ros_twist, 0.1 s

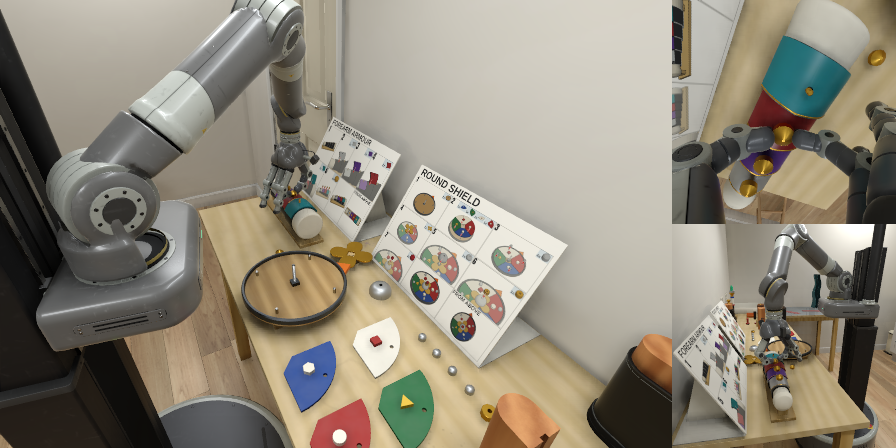R 416 482 113, -2 -2 -100, -82 -57 3, 17, tips 0 -22 157, 30 99 175, 0 19 159, -30 98 175. Base. Camera 240 -549 657, 25 81 -53, 96 -30 0

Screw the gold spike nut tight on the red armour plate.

twist: {linear: {x: -0.001, y: 0.002, z: -0.011}, angular: {x: 0.02, y: -0.01, z: -0.75}}
gripper: {position: 0.003}
thumb: {thumb_x: 0.000, thumb_y: 0.000, thumb_z: 0.000}
index: {index_x: 0.000, index_y: -0.026, index_z: 0.009}
middle: {middle_x: 0.000, middle_y: 0.000, middle_z: 0.000}
ring: {ring_x: 0.000, ring_y: 0.000, ring_z: 0.000}
cmd_vel: {linear: {x: 0.000, y: 0.000}, angular: {z: 0.00}}
